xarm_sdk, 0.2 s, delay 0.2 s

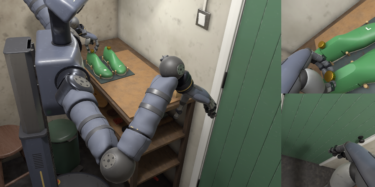R 448 -377 321, 0 0 -100, 100 0 0, 96, tips 15 -12 123, 21 106 124, 4 106 125, -13 107 122, -28 104 102. L 226 569 114, 0 0 -100, -93 -36 0, 18, tips 15 -30 124, 24 -63 125, 6 -64 125, -10 -41 57, -21 -41 52. Base. Camera 42 -1061 925, 25 78 -57, 96 -27 5
right.set_servo_cartesian([448.3, -376.6, 320.9, 179.9, 0.0, 89.9])
right.set_gripper_position(850)
right.move_thumb(14.9, -12.1, 123.1)
right.move_index(21.1, 105.7, 124.2)
right.move_middle(3.9, 106.3, 125.3)
right.move_ring(-12.5, 106.7, 121.6)
right.move_little(-28.2, 104.4, 102.2)
left.set_servo_cartesian([226.1, 569.0, 114.1, 179.9, -0.2, -68.9])
left.set_gripper_position(162)
left.move_thumb(15.0, -30.1, 123.8)
left.move_index(23.9, -63.2, 125.5)
left.move_middle(6.1, -63.6, 124.8)
left.move_ring(-10.1, -41.3, 56.7)
left.move_little(-21.4, -41.1, 51.7)
base.move(0.0, 0.0, 0.0)

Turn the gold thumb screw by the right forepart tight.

right.set_servo_cartesian([448.4, -376.5, 320.7, 180.0, 0.0, 90.0])
left.set_servo_cartesian([225.7, 570.0, 114.1, 180.0, 0.2, -77.8])
left.set_gripper_position(33)
left.move_thumb(17.0, -44.1, 120.0)
left.move_index(22.1, -54.7, 123.5)
left.move_middle(6.0, -57.0, 122.4)
left.move_ring(-10.0, -43.3, 55.7)
left.move_little(-21.1, -41.4, 51.4)
